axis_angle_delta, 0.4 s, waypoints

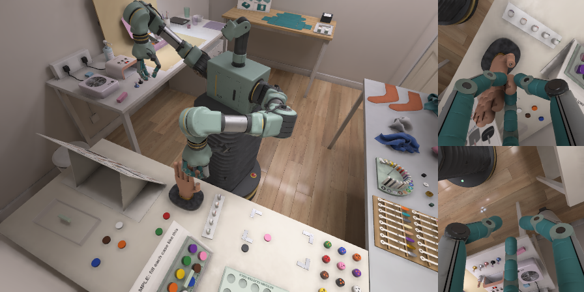R 375 -251 322, 0 1 -100, 74 -67 -1, 28, tips 0 -22 147, 19 11 147, -19 11 146. L 572 237 219, 1 -1 -100, 14 99 -1, 12, tips 0 13 146, 13 -7 146, -12 -7 146. Base. Camera 891 552 844, -55 -40 -73, -63 77 6

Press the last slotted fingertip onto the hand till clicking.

right position: 0.0 0.0 0.0; gripper: 2.8; index: 0.0 0.0 0.0; middle: 0.0 0.0 0.0
left position: 0.0 0.0 -4.0; gripper: 0.0; thumb: 0.0 -1.5 -0.8; index: -2.0 1.2 -1.3; middle: 2.0 1.2 -1.3
base: 0.0 0.0 0.0
